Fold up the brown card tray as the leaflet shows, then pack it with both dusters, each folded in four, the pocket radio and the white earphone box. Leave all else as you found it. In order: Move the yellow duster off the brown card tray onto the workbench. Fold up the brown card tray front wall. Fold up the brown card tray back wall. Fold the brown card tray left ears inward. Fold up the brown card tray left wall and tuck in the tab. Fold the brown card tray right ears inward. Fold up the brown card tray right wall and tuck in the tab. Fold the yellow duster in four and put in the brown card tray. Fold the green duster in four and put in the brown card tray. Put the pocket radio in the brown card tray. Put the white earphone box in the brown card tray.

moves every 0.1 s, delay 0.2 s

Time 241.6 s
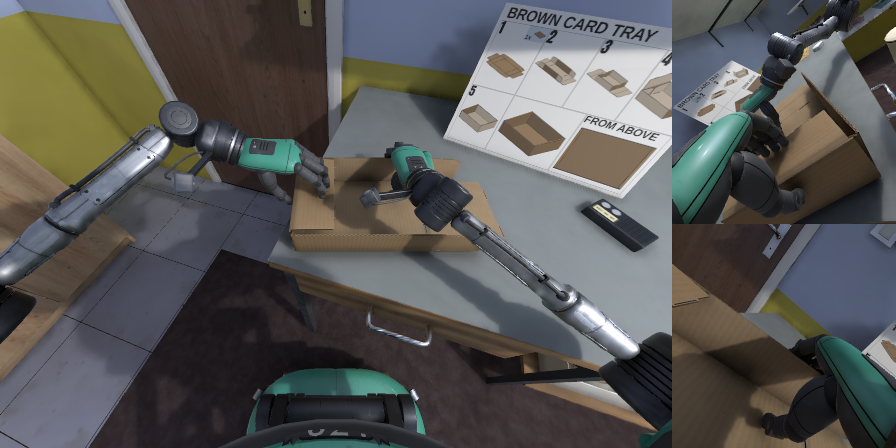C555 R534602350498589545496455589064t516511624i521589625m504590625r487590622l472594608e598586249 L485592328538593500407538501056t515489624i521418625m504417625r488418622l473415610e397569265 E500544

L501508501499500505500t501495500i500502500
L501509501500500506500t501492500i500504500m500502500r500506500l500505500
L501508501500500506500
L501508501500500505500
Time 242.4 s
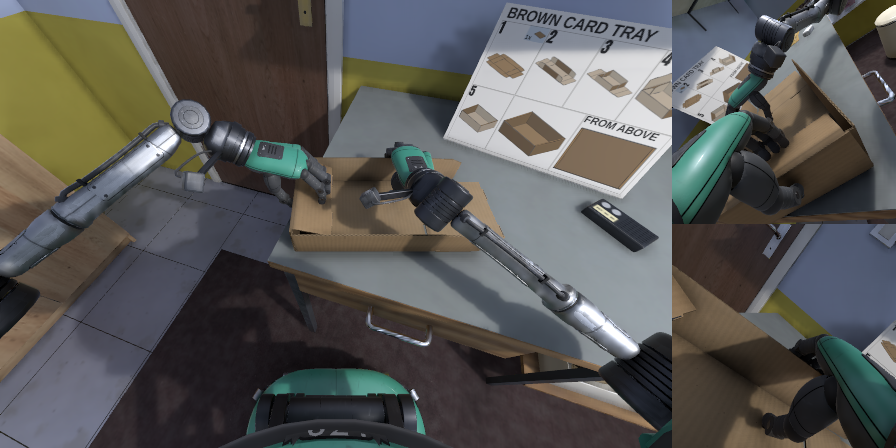C555 R534602350498589545496455589064t515511624i521589625m504590625r487590622l472594608e598586249 L485595328527596500404527501048t515483624i521421625m504419625r488423622l472421610e398568267 E500544

Lt500501500i500499500m500499500
Lt500502500
Lt500502500
L500504500500500501500i500499500
Lt500498500i500501500
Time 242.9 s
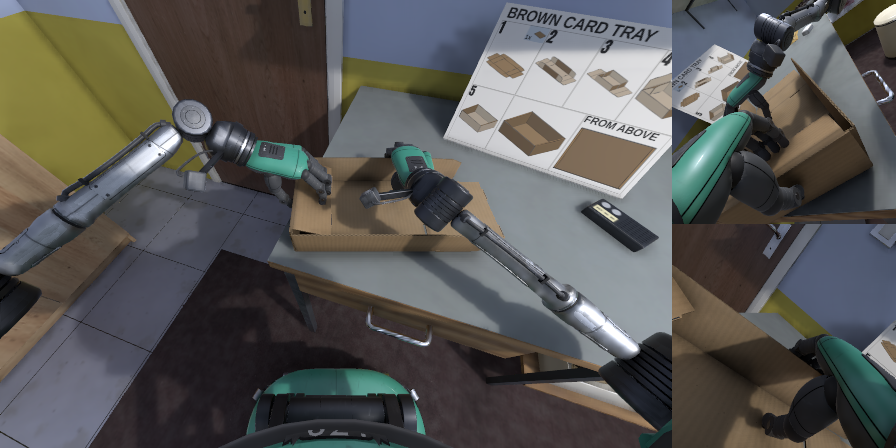C555 R534602350498589545496455589064t516511624i521589625m504590625r487590622l472594608e598586249 L485595328526597500403526501051t515485624i521420625m504418625r488423622l472421610e398568267 E500544

L500505501500500502500t500495499i500503500m500501500r500501500
L500506501500500503500t500493499i500505500m500503500
L500506501500500504500m500504500l500502500
L500507501499500504500t500495500i500505500r500502500l500503500
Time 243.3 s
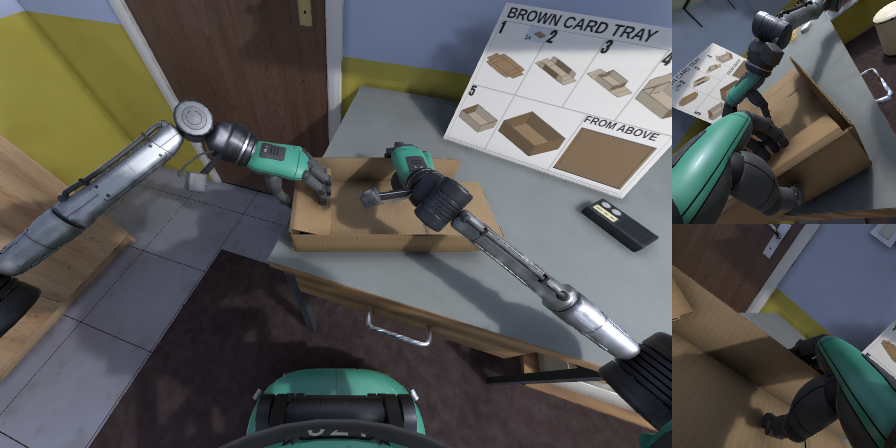C555 R534602350498589545496455589064t516511624i521589625m504590625r487590622l472594608e598586249 L485596328524597500403524501048t515483624i521421625m504419625r488424622l472421610e398568268 E500544

L499507501499500505500t500495500m500503500
L499507501500500505500t500495500i500505500l500502500
L500506501500500504500t500495500i500505500m500503500r500501500l500502500
L500506501500500504500m500503500r500502500l500503500
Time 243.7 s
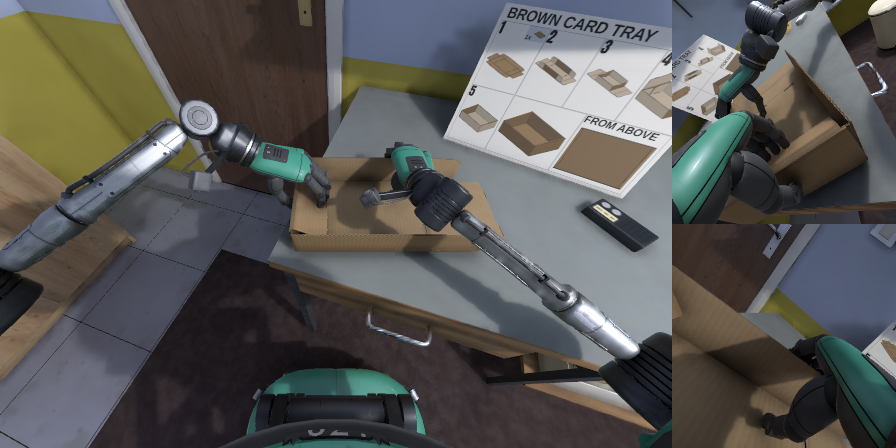C555 R534602350498589545496455589064t516511624i521589625m504590625r487590622l472594608e598586249 L484597328518598500402518501042t515480624i521423625m504422625r488425622l472424610e399567269 E500544

L499506501500500504500t500495500i500505500m500503500
L498506501500500503500t500495499m500503500l500503500
L498506501500500503500t500495499i500505499r500501500
Lt501495499i500505499m500503500r500501500l500503500
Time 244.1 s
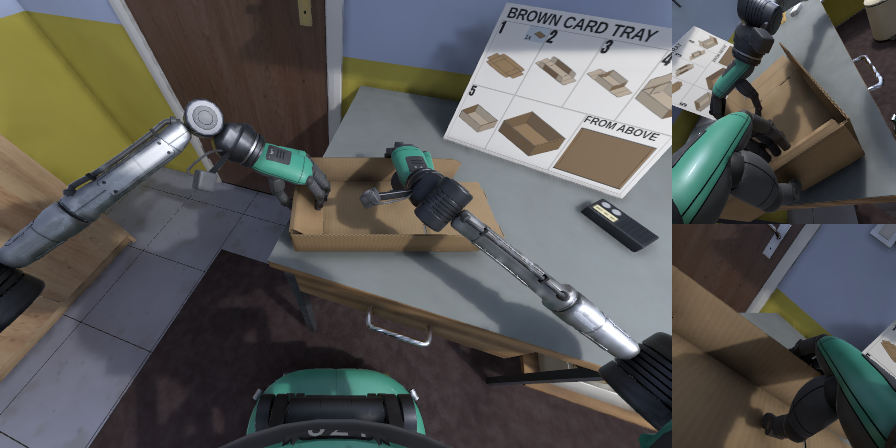C555 R534602350498589545496455589064t516511624i521589625m504590625r487590622l472594608e598586249 L484599328513599500401513501037t515477624i521426625m504425625r488427622l472427610e399566270 E500544

L499504501
L499503501499500501500t501496500i500504500r500501500
Lt501495499i500505499m500502499r500501500
L500503501t501494499i500506499m500503499r500502500l500501500
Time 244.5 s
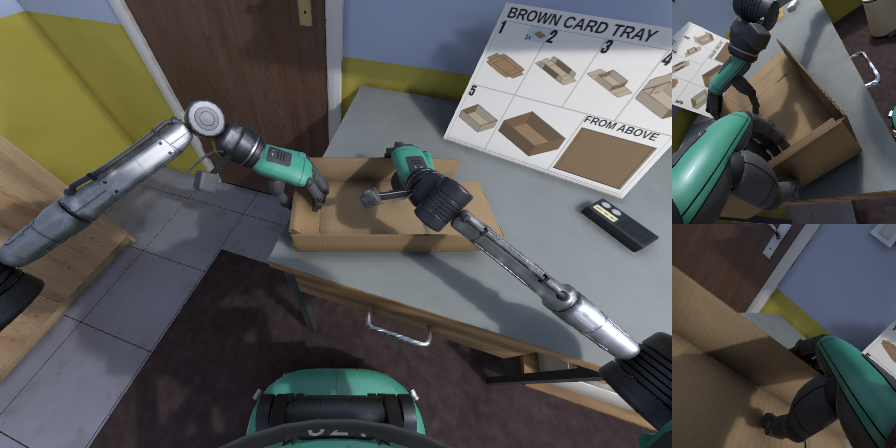C555 R534602350498589545496455589064t516511624i521589625m504590625r487590622l472594608e598586249 L483599328511599500401511500032t515474624i521428625m504427625r488428622l472430610e399566270 E500544

Lt501492498i500507499m500504499l500502500
Lt501491498r500502500
Lt501490498i500506499r500502499
Lt501489498i500507499m500502500
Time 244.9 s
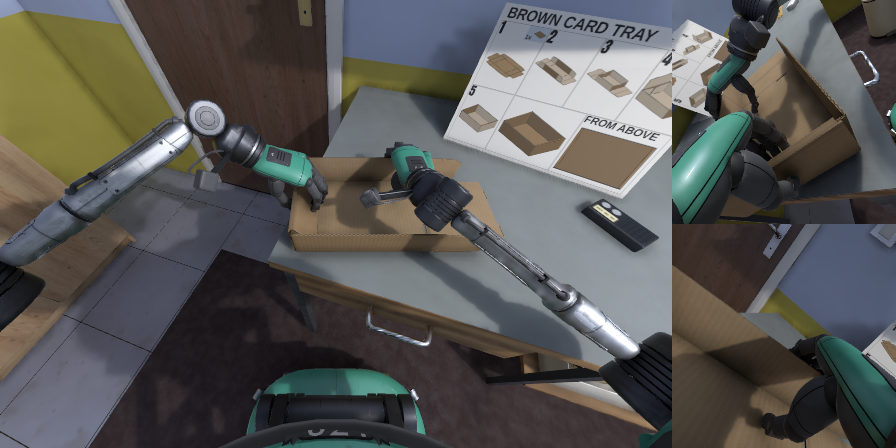C555 R534602350498589545496455589064t515511624i521589625m504590625r487590622l472594608e598586249 L483600328510599500401510500028t516473623i521431625m504430624r488430622l472432610e399566270 E500544

Lt501488498i499507499m500502500r500502500
Lt501487497i499508498m500503500l500501500
Lt501485496i499509498m500504499r500501500l500502500
Lt501484495i500510497m500504499r500502500
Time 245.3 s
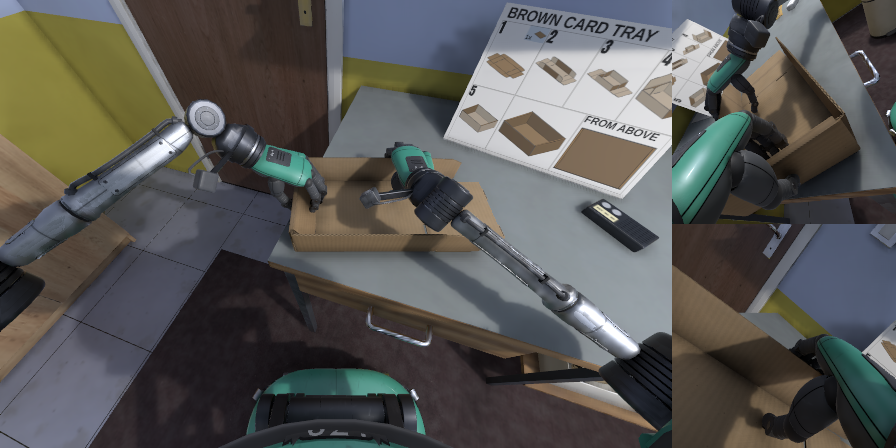C555 R534602350498589545496455589064t515511624i521589625m504590625r487590622l472594608e598586249 L483600328510599500401510500024t515471623i521433625m504432624r488432621l472432610e399566270 E500544

Lt501483495i500509498l500502500
Lt502482495i500508498m500503500
L502502500500500501500t502481494i500508498r500502500
L501502500t502480494i500509498m500503500r500502499l500502500
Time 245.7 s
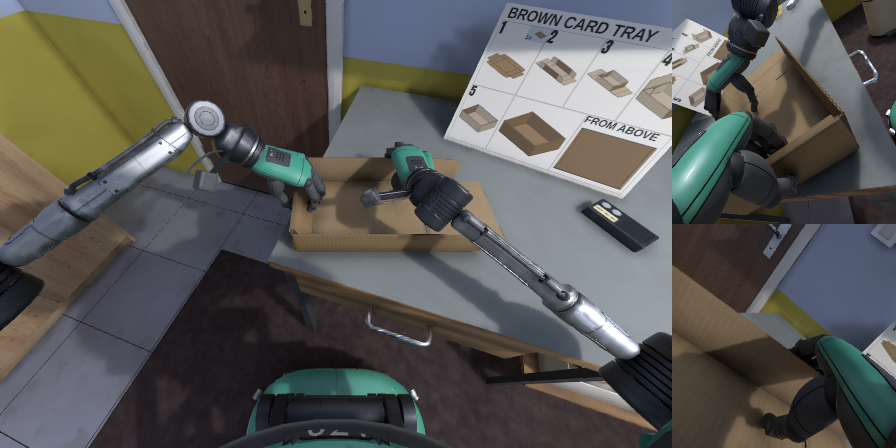C555 R534602350498589545496455589064t515511624i521589625m504590625r487590622l472593608e598586249 L483600328510599500401510500018t515469623i521437624m504435624r488434621l472434610e399566270 E500544

L502502500500501501500t502479493i500509497m500504499r500503499
L502502500500501501500t502479493i500510497m500504499l501503500
L502503500500500501500t502478492i499510497m500504499
L502503500500500501500t502478491i499510497r500501500l500502500
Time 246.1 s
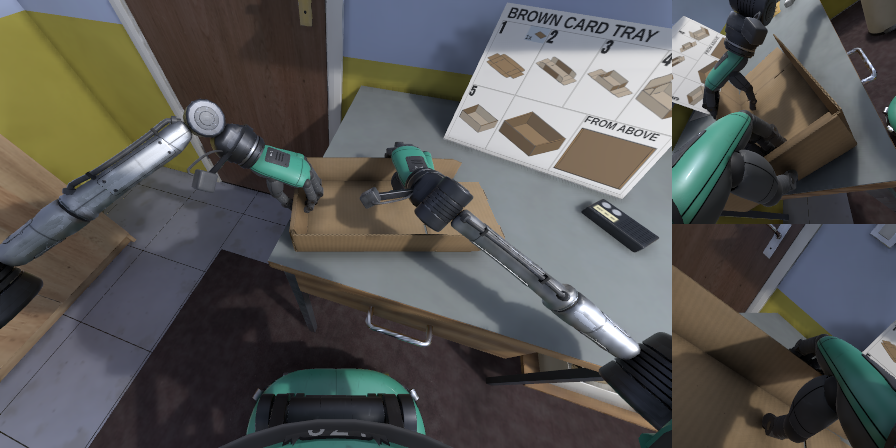C555 R534602350498589545496455589064t515510624i521589625m504590625r487590622l472593608e598586249 L482600328508600500400508501011t516465623i521440624m504439623r488437620l472436610e399566270 E500544

Lt502477491i499511496m500504499l500502500
L503503501500500501500t502476490i500513495m500505498r500501500
Lr500501500l500502500
L502504501t503475489i500514495m500505498r500502500
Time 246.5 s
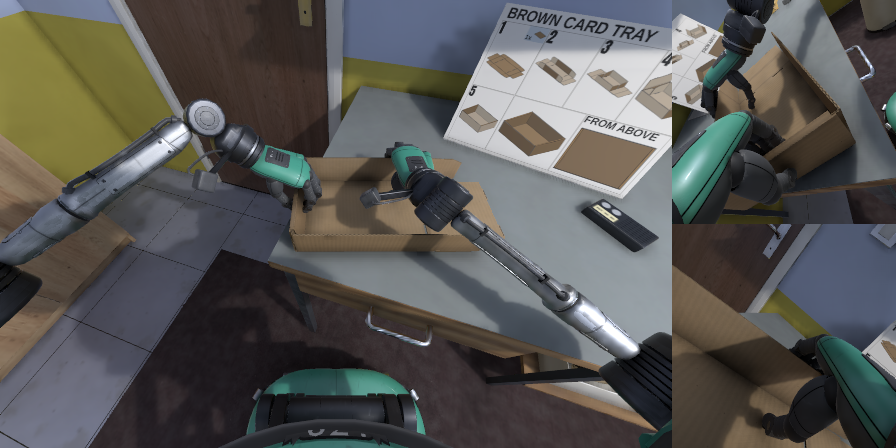C555 R534602350498589545496455589064t515511624i521589625m504590625r487590622l472593608e598586249 L481600328506600500400506500008t516464623i521441624m504440623r488438620l472439610e399565270 E500544

Lt503474488
L503503500499501501500t503473488i499513496m500505499l500501500
Lt503473487i498514494m501505498r500502500
L503504500t503473487i498515494m501506498
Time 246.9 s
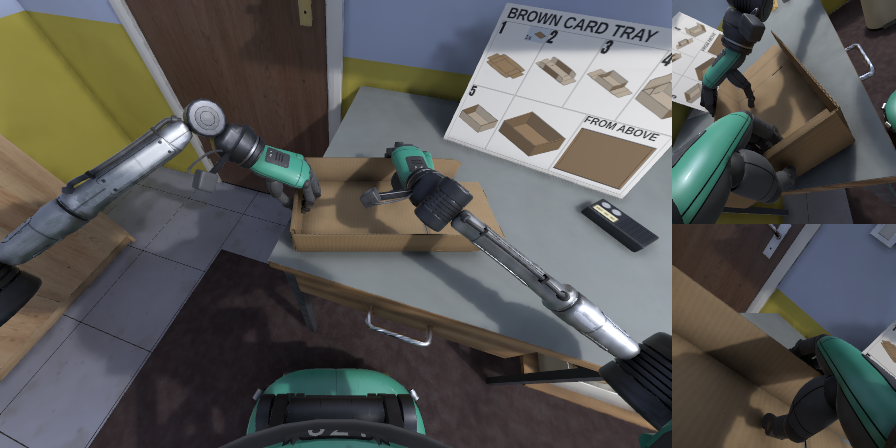C555 R534602350498589545496455589064t515511624i521589625m504590625r487590622l472593608e598586249 L481600328505600500400505501004t516461622i522443624m504442623r488440620l472440610e399565270 E500544

Lt503472486i499515493r500502500
Lt503471485i500516493m500506497r500502500
Lr500502499
L503504500500500500500
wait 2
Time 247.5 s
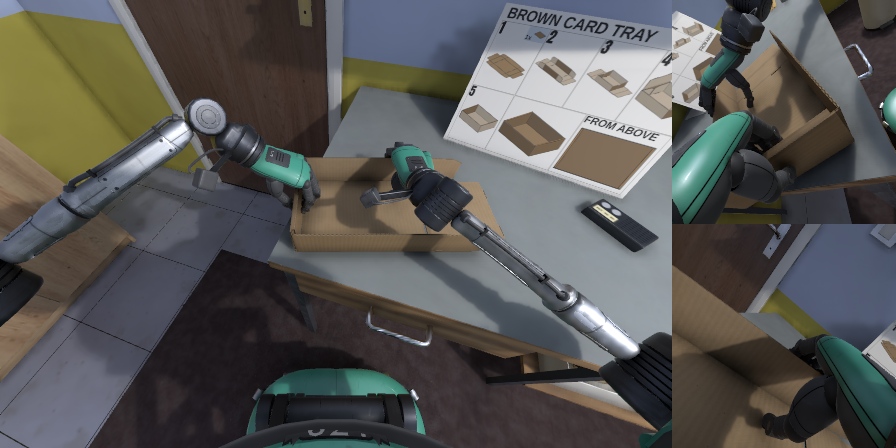C555 R534602350498589545496455589064t515511624i521589625m504590625r487590622l472593608e598586249 L481600328505600500400505501004t516461622i522443624m504443623r488442620l472441610e399565271 E500544

L503505500
L502506500
L502508500
L501509500
L501510500
L501511500
hold
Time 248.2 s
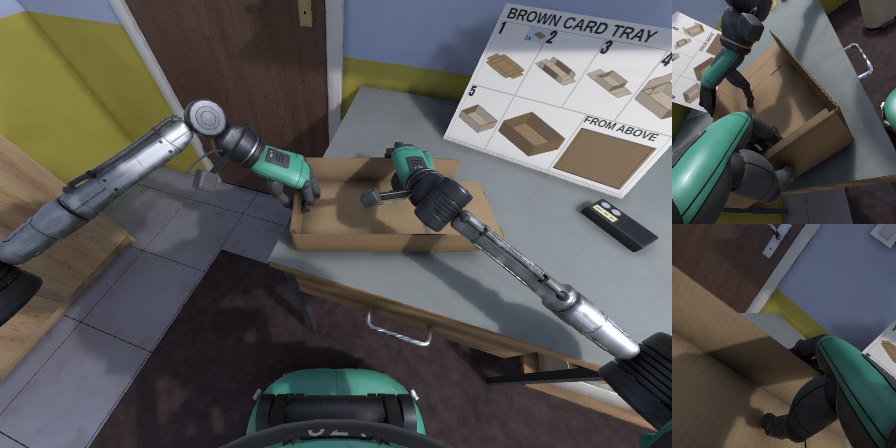C555 R534602350498589545496455589064t515511624i521589625m504590625r487590622l472594608e598586249 L481601328505600501400505501003t516461622i522443624m504442623r488442620l472441610e399565271 E500544

Lt504470484i498515493m500505498
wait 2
L501508501
L501506501
L502504501
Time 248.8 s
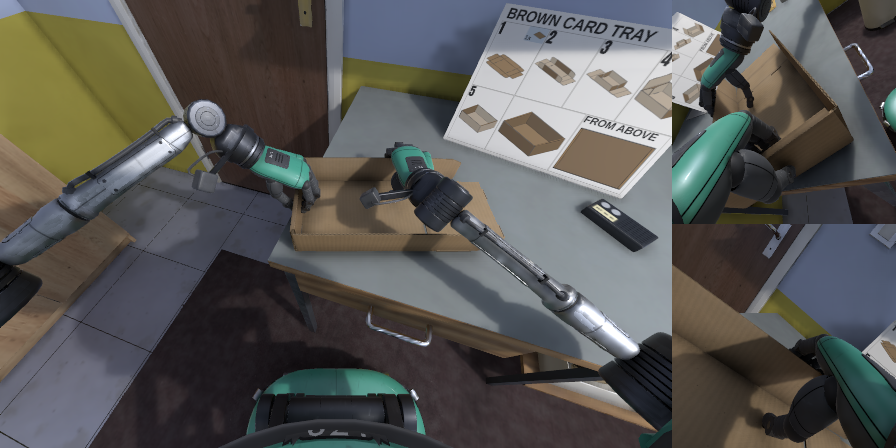C555 R534602350498589545496454589064t515511624i521589625m504590625r487590622l472594608e598586249 L481601328505600501400505501003t515460622i519442624m504442623r488441620l472441610e399565270 E500544

L502502501t504472486i501515494
Lt504475488i501514495m500505499r500501500
Lt502481492i500510497m500504499
Lt500493498i499504499m500501500r500501500
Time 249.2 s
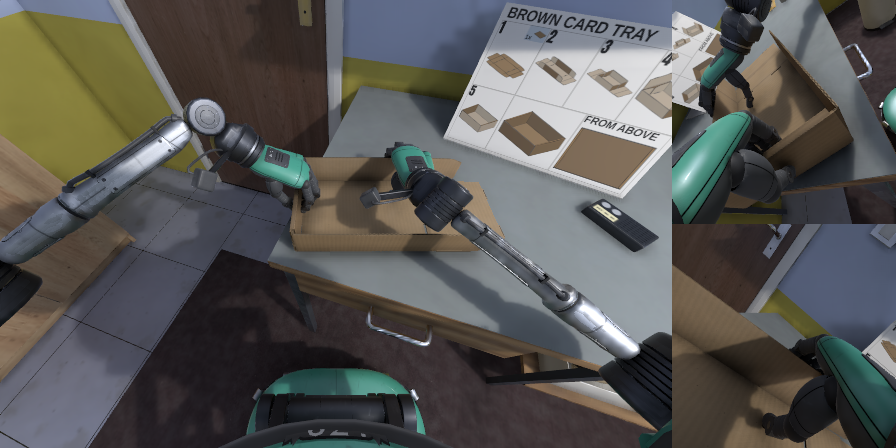C555 R534602350498589545496455589064t515511624i521589625m504590625r487590622l472594608e598586249 L481600328505600500400505501004t516461622i522442624m504442624r488441620l472441610e399565270 E500544

Lt499500500i499500500m500500499r500500499
Lt500500499i499499499m500499499r500499500l500499500
Lt500500499i499498499m500498499r500498500l500498500
Lt500500499i499498499m500498500r500497500l500497500
L500502501t500500499i499498500m500498500r500497500l500497500
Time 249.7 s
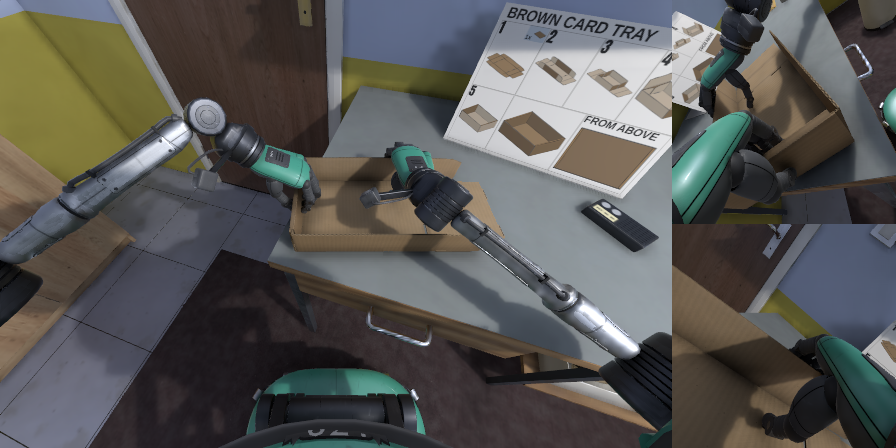C555 R534602350498589545496455589064t515511624i521589625m504590625r487590622l472594608e598586249 L481600328505600500400505501009t515464622i520440624m504440623r488440620l472440610e399565270 E500544

Lm500498500
hold
Lr500501500
Lt500503502i502498501m500497502r500501501
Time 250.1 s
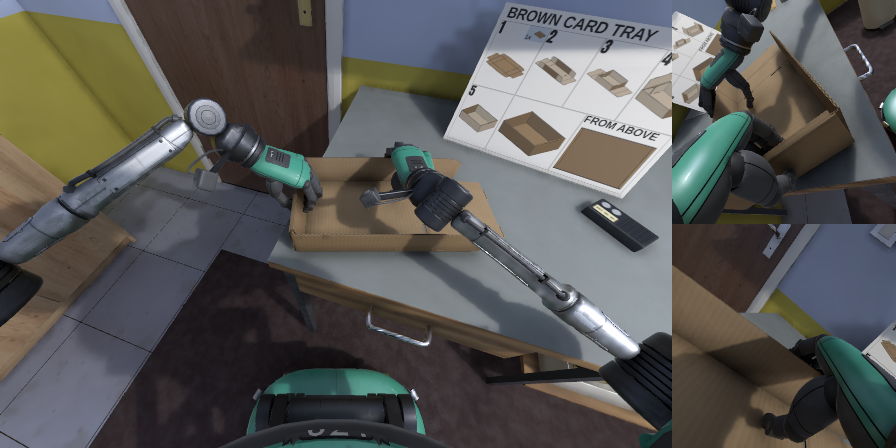C555 R534602350498589545496455589064t516511624i521589625m504590625r487590622l472594608e598586249 L481600328505600500400505501013t515465622i519437624m504437623r488437620l472437610e399565270 E500544

Lt501496500i502502500m501500501
L500503500t502483495i501508498m501503500
L500503500500500499500t504470486i500516494m501508497r500504499
L500503499t504470485i499516494m500508497r500505498
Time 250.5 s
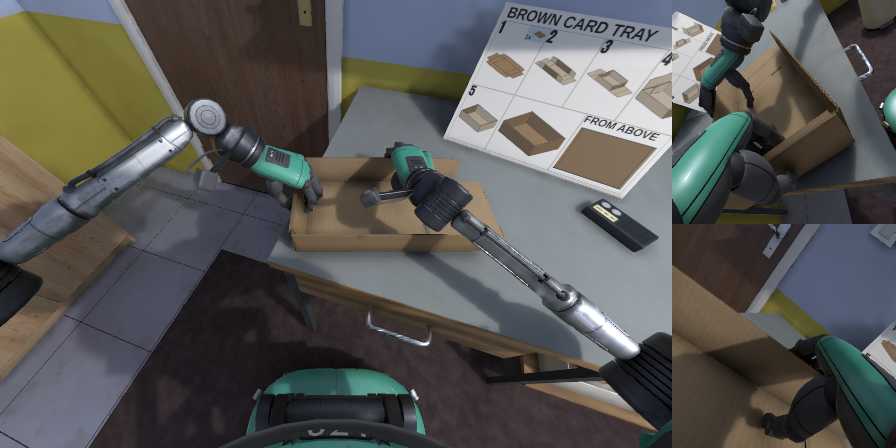C555 R534602350498589545496455589064t516511624i521589625m504590625r487590622l472594608e598586249 L481600328505600500400505501012t515464623i521437625m504436624r488437621l472437610e399565270 E500544

L502502499t504472486i500515494m500507498r500504499l500501499
L503502499t504474487i500516494l500502499
L502502498t504473486i500516494m500507498l500502500
L502503498499500499500r501503499
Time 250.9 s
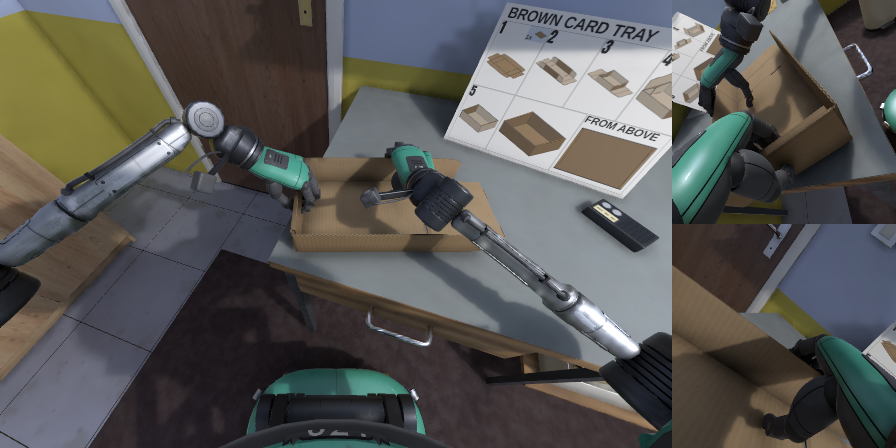C555 R534602350498589545496455589064t515510624i521589625m504590625r487590622l472594608e598585249 L480601327506600500400506501004t516459621i521441624m504440623r487440621l472438609e399565270 E500544

L502504498
L502504498r500504499
hold
hold
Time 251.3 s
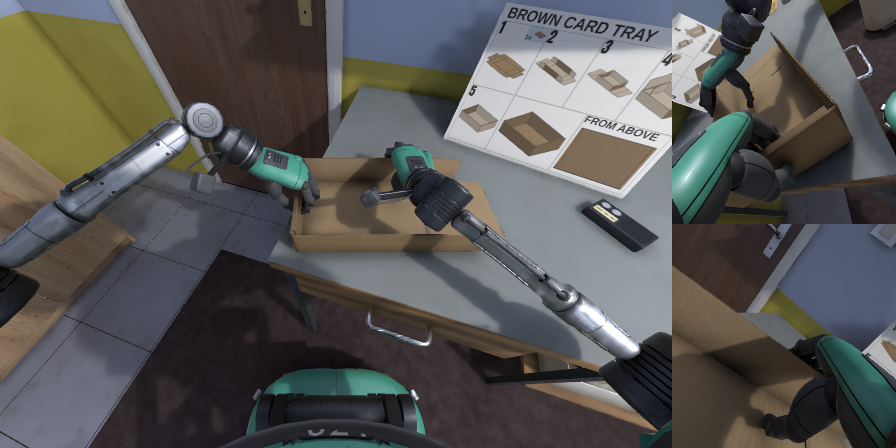C555 R534602350498589545496455589064t515510624i521589625m504590625r487590622l472593608e598586249 L480601327507600500400507500004t515459622i521441624m504440624r487440621l472439610e398566269 E500544

R501508501
R501506502l501498501
R501504503t500493500i500501500m500501500r500501500
R501502504t500495500i500500501m500500501r500499500 L502504499
R501499505t500490500i500505500m500505500r500505500l500503499 L501504499
R501496505t500496500i501500500m500500501r500501500l500501500e502496506 L501504500
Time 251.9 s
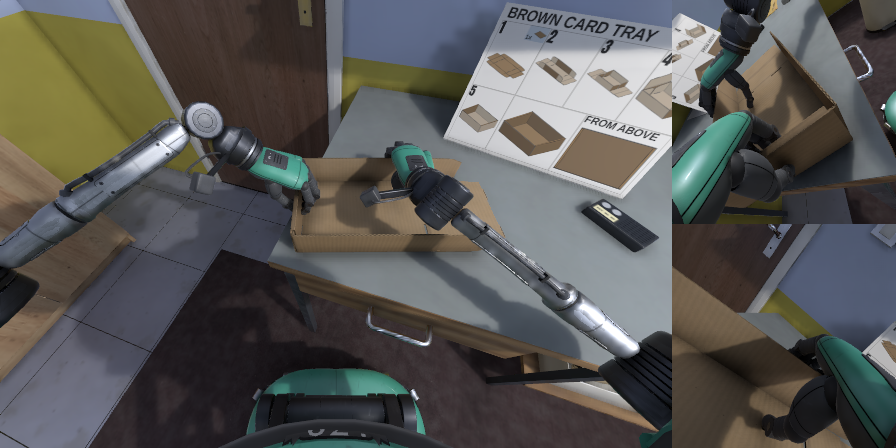C555 R534602350498589545496455589067t515508624i521590625m504590625r487591622l473592608e597585249 L480601327507600500400507501004t515459622i521441624m504440624r487440621l472439610e398566269 E500544

R500493505500499500500t500491501i500505500m500505500r500506500l500505498 L501504500500500500500
R500490504500498500500t500492500i500506500m500506500r500506500l500505498
R499485503499496500500t500494500 Lm500507497r501504498
R499482502498494499500 L500504500
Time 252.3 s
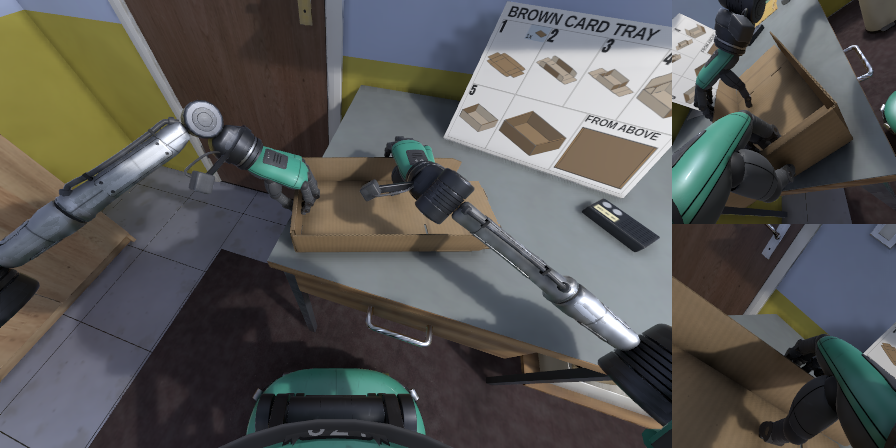C556 R534599352498589545496455589079t515499625i521594626m504593626r487595622l473595607e598584252 L480601327507600500400507501003t516459622i521441624m504440624r487440621l472439610e398566269 E500544

R498479502497493499500m500501500
R496480501497491499500t500503500i500498500m500497500r500498500l500498501
R495484500497490500500t500505501m500499500r500497500
R495489500498490500500t500513502i500494501m500497500r500494500l500496502
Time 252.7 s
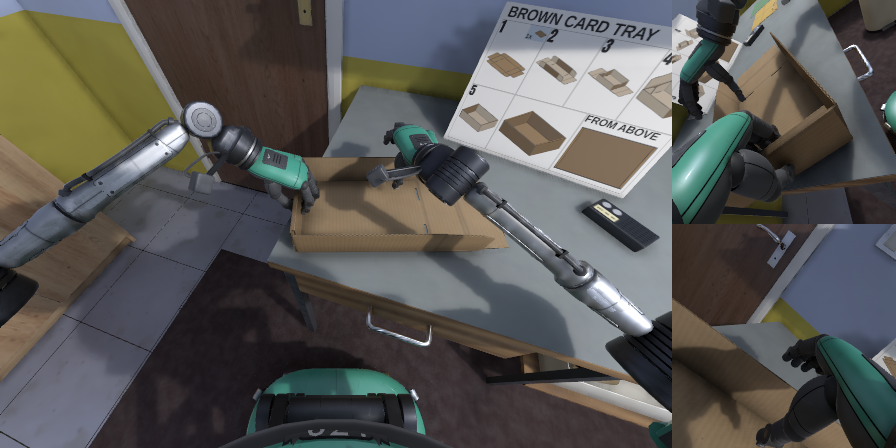C556 R533591353495591541488458590088t515495624i521598626m504598625r487599622l473598605e600579256 L480601327507600500400507501003t516459622i521441624m504440624r488440621l472439610e398566269 E500544

R494494500498490499500t500504500i500497500m500496500r500496500
R493497500498490499500t500505500i500497500m500498500r500496500l500497501 Lt503474486m501508496
R493498500499490499500t501515500i500492501m500495500r500497500l500498501
R493498500499490499500t500499499i500498500r500496500l500497501
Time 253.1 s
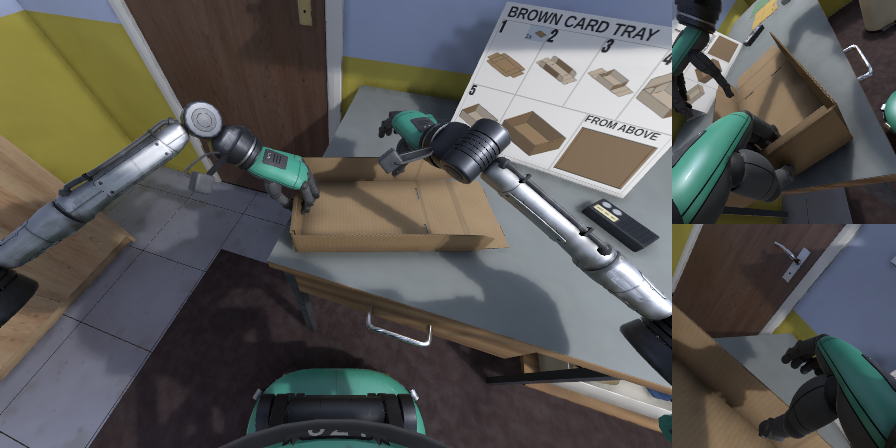C556 R530587353490592537474462589074t515504625i521593626m504594625r487594622l473595607e602575258 L480601327507600500400507501003t516459622i521441624m504440624r488440621l472439610e398566269 E500544

R493499500498490499500t500499499i500498499m500495500r500495500l500496501
R493499500498490500500t499497499i500499499m500495500r500495500l500494501
R493498500499490500500m500495500r500495500
R493498500499490499500t500503500i500495500m500495500r500495500l500495500
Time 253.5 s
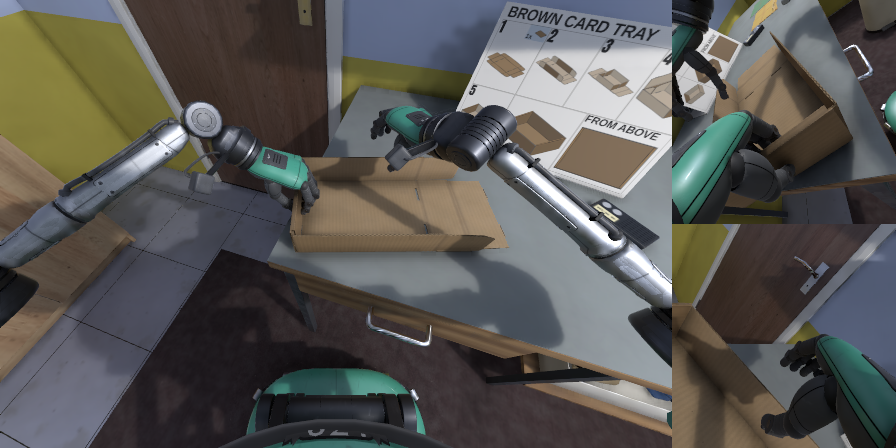C556 R527586353487593533461464585068t515507625i521589626m504590625r487589622l473590609e603572260 L480601327507600500400507501003t516459621i521441624m504440623r488440621l472439610e398566269 E500544

R493498500499490499500t500503500m500495500r500495500
R493499500498490499500t500503500i500495500m500495500r500495500l500495500
R493499500498490499500t500504500i500495500m500495500r500495500
R492498500499489499500t500504500i500495500m500495500r500495500l499495500
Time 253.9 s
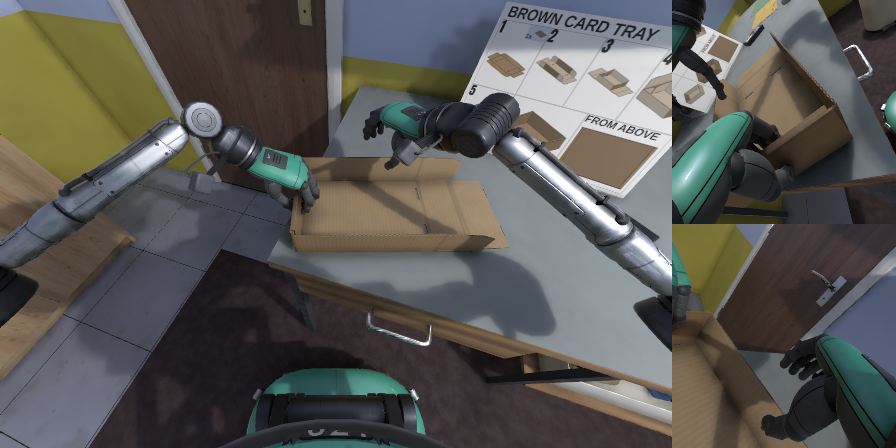C556 R524584352483594530449466579059t515510625i521584625m504583626r487583622l473584609e604570263 L480601327507600500400507501003t516459621i521441624m504440623r488440621l472439610e398566269 E500544

R493498501499490499500t500504500i500495500m500495500r500496500
R493498501498490500500t500504500i500495500m500495500r500495500l500494500
R493499500498490500500t500504500i500495500m500495500r500496500
R493499500499490499500t500504500i500495500m500495500r500495500l500494500
